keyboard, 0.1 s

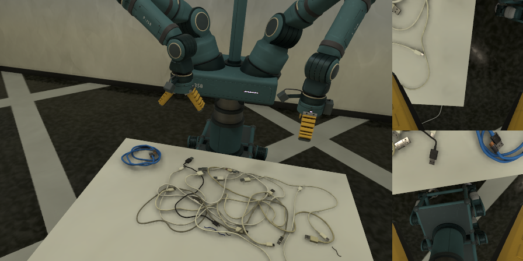R -33 437 831, 0 100 0, -97 0 24, 87. L 344 450 734, 0 100 0, 32 0 95, 87. Camera 611, 2 53 85, 100 -3 0

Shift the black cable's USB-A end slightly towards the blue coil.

-
